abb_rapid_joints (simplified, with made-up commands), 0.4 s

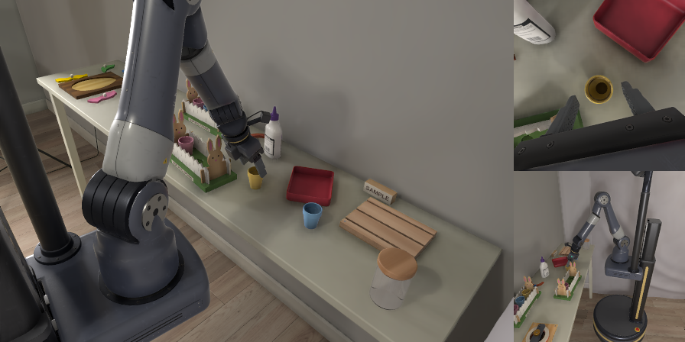R joints -29 33 110 -34 18 57, 457 177 917, 40 3 -92, 6 -100 0, 71. Torso joints 534. Base. Camera -64 -529 1501, 50 66 -56, 81 -59 2
MoveAbsJ [-29.1,33.4,110.0,-34.4,17.8,56.6], v10, fine, tool0;
g_MoveTo 70.9;
Set_torso [533.6];
Set_base [0.0,0.0,0.0];

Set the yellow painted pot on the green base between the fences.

MoveAbsJ [-28.5,37.5,108.7,-39.6,15.4,61.5], v80, fine, tool0;
